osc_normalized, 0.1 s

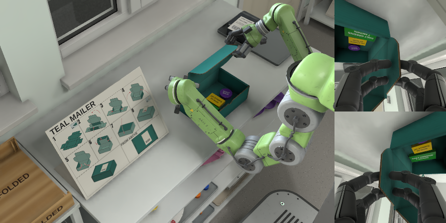R 580 -128 181, 47 58 -67, -85 49 -17, 4, tips 18 -15 131, 18 5 130, -18 11 131, -18 -7 131. L 571 146 180, 50 -55 -66, 82 55 17, 5, tips 18 15 132, 18 -6 131, -18 -10 131, -18 8 131. Base. Camera -213 980 1370, 47 -45 -76, -69 -72 0

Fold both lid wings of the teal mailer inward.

[-0.015, 0.013, -0.003, 0.032, 0.003, -0.165, 1.00, 0.000, 0.027, -0.017, 0.000, -0.034, -0.024, 0.000, -0.033, -0.028, 0.000, 0.031, -0.025, -0.012, -0.013, -0.004, -0.038, -0.005, 0.164, 1.00, 0.000, -0.024, -0.016, 0.000, 0.031, -0.024, 0.000, 0.035, -0.024, 0.000, -0.032, -0.023, 0.000, 0.000, 0.000]
